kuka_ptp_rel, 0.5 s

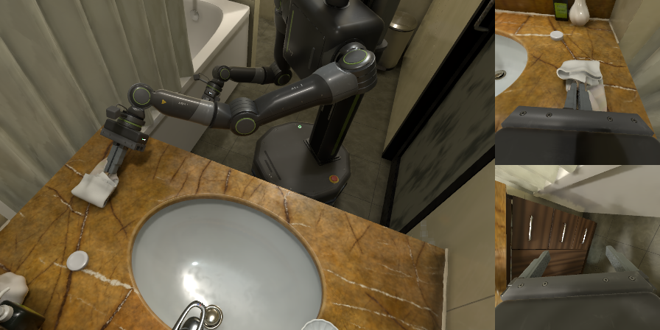R joints -5 1 112 34 -62 27, 493 -150 569, 67 47 -57, -19 -63 -75, 110. L joints 70 1 47 -35 -80 -127, 819 220 841, 61 55 -57, 67 -75 0, 4. Torso joints 473. Camera 679 778 1527, -25 -53 -81, -93 37 4

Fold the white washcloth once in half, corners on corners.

R: PTP_REL {A1 0.03, A2 0.00, A3 -0.05, A4 -0.01, A5 0.00, A6 0.00}
L: PTP_REL {A1 -9.51, A2 -5.62, A3 22.89, A4 -5.05, A5 -11.91, A6 -8.26}
L: GRIP(4.8)
